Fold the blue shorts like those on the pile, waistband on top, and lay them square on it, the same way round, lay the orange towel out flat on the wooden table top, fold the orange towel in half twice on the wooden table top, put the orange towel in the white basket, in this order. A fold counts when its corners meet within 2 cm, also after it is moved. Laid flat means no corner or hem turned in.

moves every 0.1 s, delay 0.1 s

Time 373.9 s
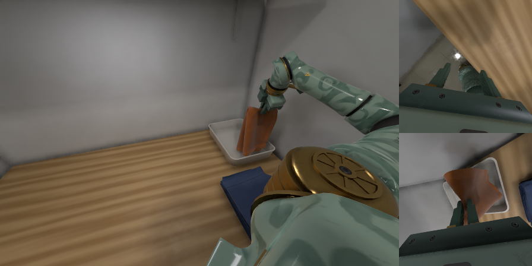C535 R568573393506588546513545412009e608545314 L395598228493600506558500582067e396531154 E446536

hold
hold
hold
hold
hold
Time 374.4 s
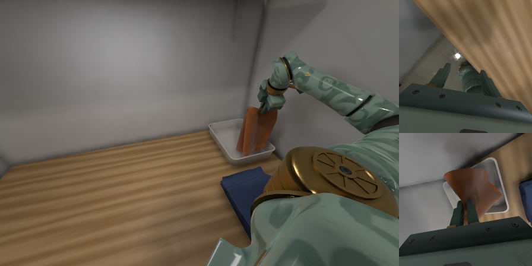C535 R568573393506588546513545412009e608545314 L395598228493600506558500582067e396531154 E446536

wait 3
R501499498
R501500497
R502500496
R502499495
R503499493
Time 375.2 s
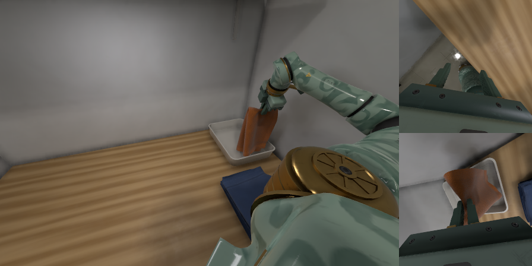C535 R568573393506588546513545412009e608545313 L395598228493600506558500582067e396531154 E446536

R503500492
R503500492
R503500492
R503500492
R503500492
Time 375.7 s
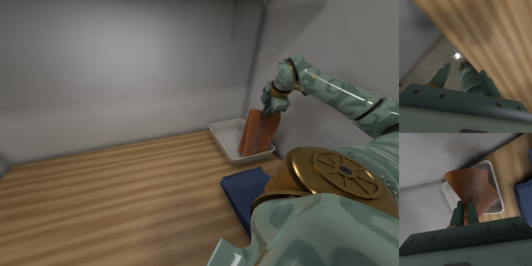C535 R569573389506588546513545412009e610546309 L395598228493600506558500582067e396531154 E446536

R503499492
R503499492
R503500493
R502500494
R502500495
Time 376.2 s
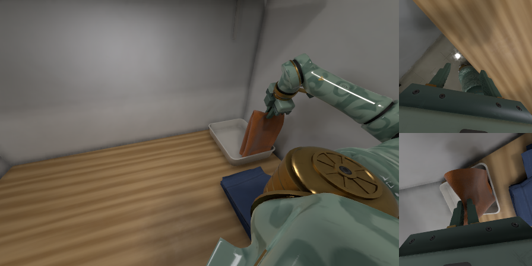C535 R571573385506588546513545412009e612546305 L395598228493600506558500582067e396531154 E446536

hold
R501499498
hold
hold
hold
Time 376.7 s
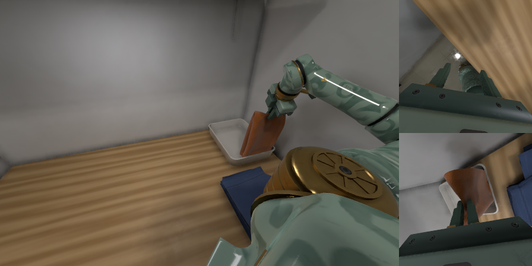C535 R572573383506589546513545412009e612546304 L395598228493600506558500582067e396531154 E446536

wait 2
R500503500
R499506500500500501500e499507501
R499506501
R498505502500500501500
R497503504500499501500
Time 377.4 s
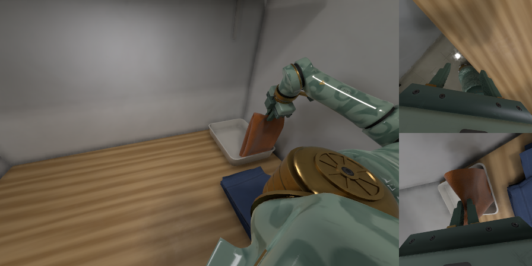C535 R571576384505589546513545412009e612548304 L396598228493600506558500582067e396531154 E446536

R495502505
R494502507500499501500
R493502508500498501500
R493501509500498500500
R493501509500498500500
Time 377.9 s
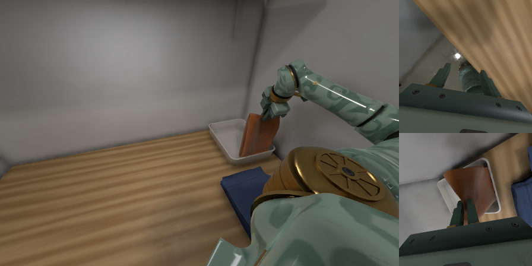C535 R568577387502589546516545412009e611548307 L395598228493600506558500582067e396531154 E446536

R492502508500498501500
R492502508500498501500
R492502509501498501500e496504508
R492503509501497501500e495505509
R493503509500497501500
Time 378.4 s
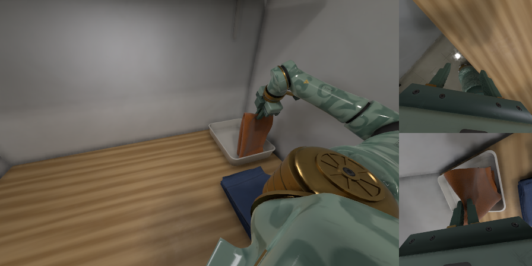C535 R564579392499589546519546413009e609548312 L396597228493600506558499582067e396531154 E446536

R493504509500498501500
R493505509500498501500
R494505509500498501500
R495506509500498500500
R495506509500498500500
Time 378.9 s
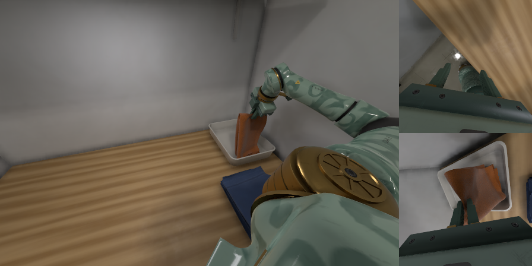C535 R560582397496589546522545414009e606549316 L396597228493600506558500582067e396531154 E446536

R495506509500497501500
R496507508
R496507507500498501500
R496507507
R497506507
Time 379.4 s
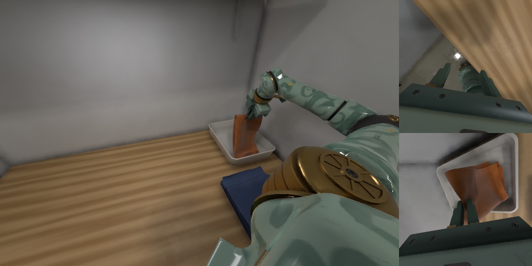C535 R557585402494589545525545414009e604549320 L396597228493600506558500582067e396531154 E446536

R498506507500499500500e496503506
R497506506e497505504
R498506506501499501500
R498506505
R499505505500499500500
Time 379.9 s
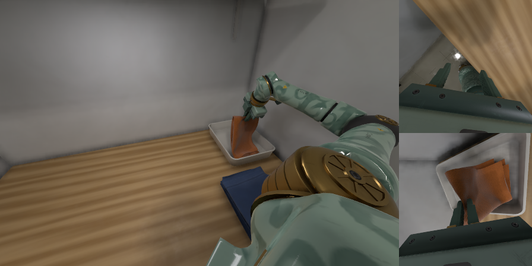C535 R556590406492589545526546415009e602551322 L396598228493600506558500582067e396531154 E446536

R499504504
R499503503500499500500
R499502502
hold
hold
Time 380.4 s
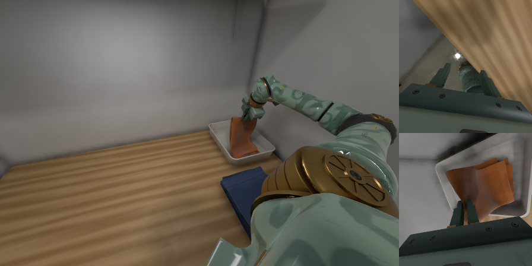C535 R555592408492589545527545415009e601551324 L396598228493600506558500582067e396531154 E446536

hold
R501497499
R501496498500499500500
R501495497
R501493497
R502492496
R502492496
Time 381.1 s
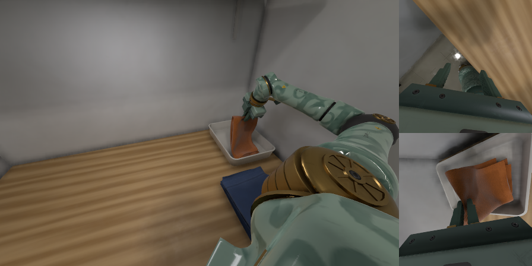C535 R555590407491589545527545415009e602551323 L395598228493600506558500582067e396531154 E446536

R501491496
R501490496
R502489496
R502489495
R501487495e502501497
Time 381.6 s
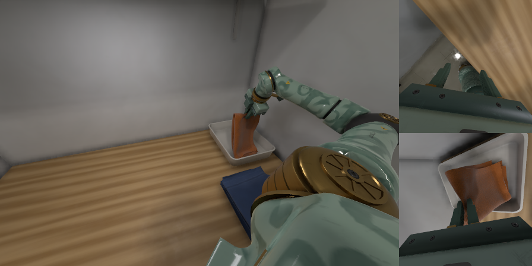C535 R556585405491589545527545415009e603549322 L396598228493600506558500582067e396531154 E446536

R501486495
R501486495
R501485495
R501484495
R501483495500499500500
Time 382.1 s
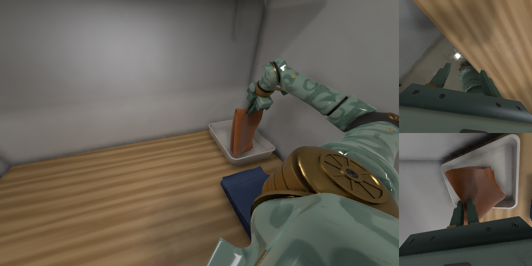C535 R557577402491589545527545415009e603548321 L396597228493600506558500582067e396531154 E446536

R500481495501498500500
R499479496e499497502
R499478496501499500500e498498503
R499477496501498500500
R499478496501498500500
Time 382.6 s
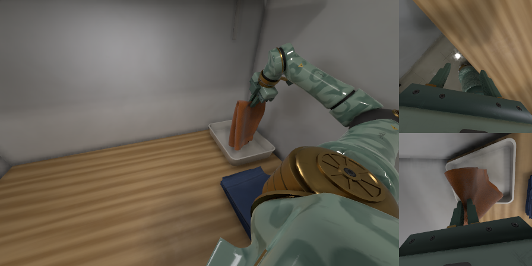C535 R557567400490588546528547416009e603546322 L395597228493600506558500582067e396531154 E446536

R499479496501498501500
R499482495
R498486495501498500500
R496490494503494501500
R493492492504490502500
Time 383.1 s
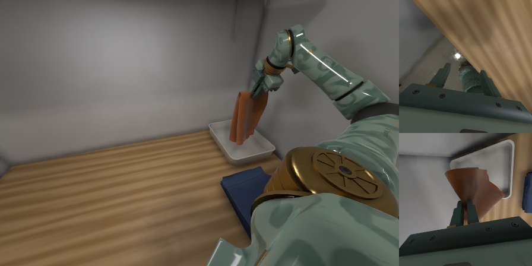C535 R556557398488588546530548417009e603543322 L396597228493600506558500582067e396531154 E446536

R491493491504488502500e504509494
R488494490504488503500e501510498
R484495489503488503500
R482495487504487502500
R480495486504487503500
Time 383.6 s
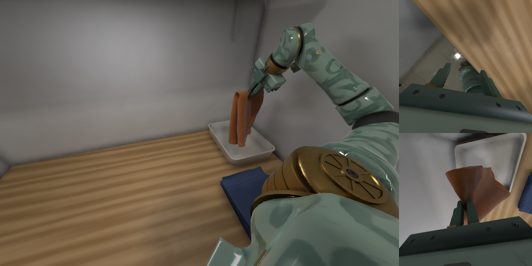C535 R550554393474584548544555429009e604547320 L395598228493600506558500582067e396531154 E446536

R480496486504487503500
R480496486504487503500
R480497486504487503500
R480497486504487503500e499510500
R481498486504487504500e498512501
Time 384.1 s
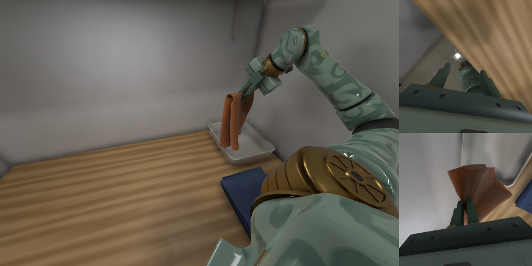C535 R540552386460579547555561444009e605550319 L395598228493600506558500582067e396531154 E446536

R482498486503487505500
R483498486502487506500
R483499486502487506500
R483499486503488506500
R483499486503488506500
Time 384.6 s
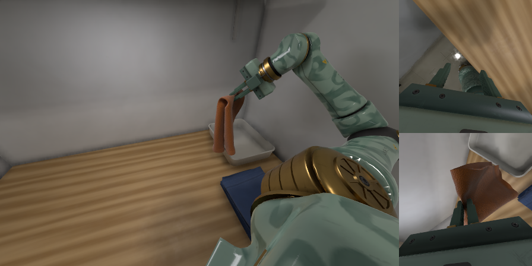C535 R529551377441572538561570463009e604556318 L395598228493600506558500582067e396531154 E446536

R483499486502488506500
R483500486502488506500e497512501
R483500486503488507500
R484499486503488507500
R485499486502488506500
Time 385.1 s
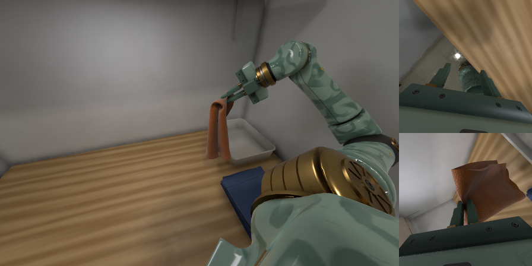C535 R519551369426562526559578479009e604560317 L396597228493600506558499582067e396531153 E446536

R485500487502488506500
R484500488502489506500
R485500488502489506500e496508502
R485500487501489507500e495511502
R486501488500490507500
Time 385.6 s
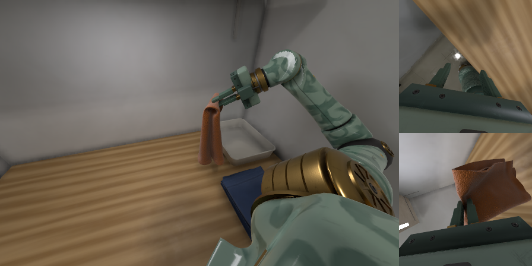C535 R512551363417554513554584493009e602564318 L396597228493600506558500582067e396531153 E446536

R486502488500491507500
R485502489500491507500
R486503489499491508500
R487504489499491508500
R488504490499492507500
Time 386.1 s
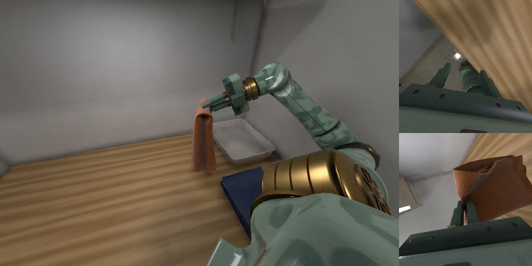C535 R502553356409541495541591501009e600569319 L395598228493600506558500582067e396531154 E446536

R489504490499492506500e494509503
R490505491500492506500
R491505492500493506500
R492505493499494506500
R493505494499494506500
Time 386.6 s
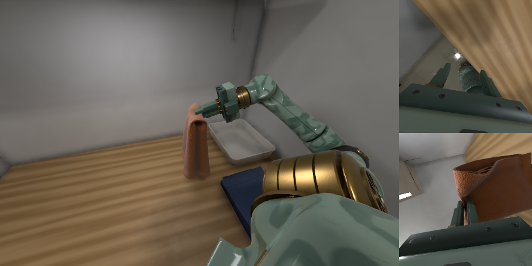C535 R497555351407532482531595505009e597573320 L396598228493600506558500582067e396531154 E446536

R494505494500494506500
R495506495500496504500
R496508496499498503500
R497508497499498503500
R497508497500498503500
